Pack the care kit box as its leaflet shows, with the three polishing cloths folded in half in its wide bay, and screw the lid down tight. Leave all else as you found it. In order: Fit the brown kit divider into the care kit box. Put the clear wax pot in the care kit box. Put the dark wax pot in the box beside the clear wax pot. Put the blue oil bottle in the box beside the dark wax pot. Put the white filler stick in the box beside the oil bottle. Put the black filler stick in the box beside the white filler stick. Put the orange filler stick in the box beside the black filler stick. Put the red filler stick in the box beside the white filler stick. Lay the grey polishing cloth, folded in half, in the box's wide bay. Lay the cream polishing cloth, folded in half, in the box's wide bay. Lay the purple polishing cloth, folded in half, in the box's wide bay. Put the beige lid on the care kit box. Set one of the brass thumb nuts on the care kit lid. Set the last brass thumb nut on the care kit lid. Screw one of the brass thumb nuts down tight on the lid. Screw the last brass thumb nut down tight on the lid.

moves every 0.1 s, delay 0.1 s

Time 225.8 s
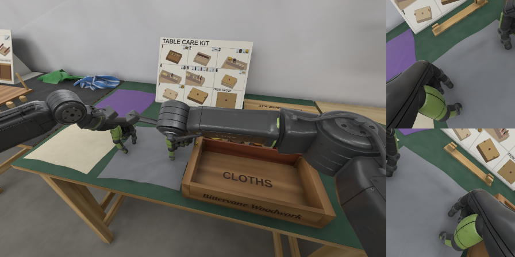C538 R483601345488599495513506599019t515523625i515571625m507543574r490541566l479539559e561550300 L444601352518598488471493404019t515477625i515429625m506457574r490460566l479461559e376558281

R500500499 L501500498
R500501499
R501501499 L501501499
R501501499
hold
Ri499500501
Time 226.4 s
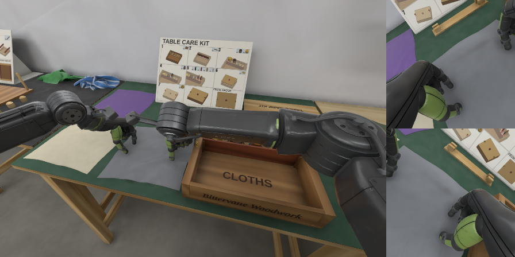C538 R483601345488599496513506599019t515523625i515571625m507543574r490541566l479539559e560550300 L444602352518598488471493404019t515477625i515429625m506457574r490460566l479461559e376558281

hold
Li499500500
R501501499
Li499499500
hold
R501501499
Ri500501500
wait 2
R501501498 L500500498
R500501497 L500500497i500499501
R500500495i500501500 L500500495
R500500493 L499501493
